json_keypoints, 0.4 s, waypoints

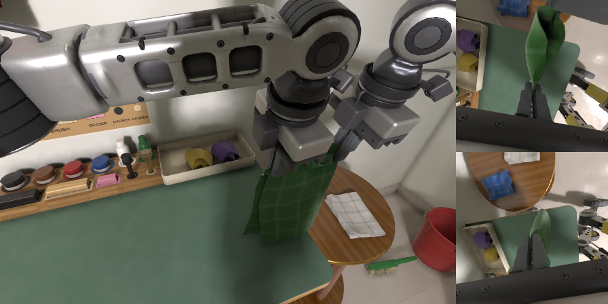R 402 -266 1026, 22 3 -97, -96 -17 -23, 4. L 383 -142 1026, 24 -5 -97, -96 -18 -22, 4. Base. Head -10 37. Camera 126 -15 1265, 79 -14 -60, -17 -98 0
{"right": {"points": [375.5, -270.0, 1143.3, 414.2, -264.0, 1029.2, 390.7, -268.0, 1023.6]}, "left": {"points": [354.2, -135.6, 1142.1, 371.3, -144.3, 1023.0, 394.2, -140.0, 1028.4]}, "base": [0.0, 0.0, 0.000], "head": [-0.175, 0.647]}

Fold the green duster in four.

{"right": {"points": [402.0, -272.2, 1134.1, 445.5, -265.3, 1021.8, 420.9, -269.3, 1015.0]}, "left": {"points": [379.1, -138.1, 1133.4, 399.5, -145.4, 1014.7, 423.7, -141.0, 1021.3]}, "base": [0.0, 0.1, 0.000]}
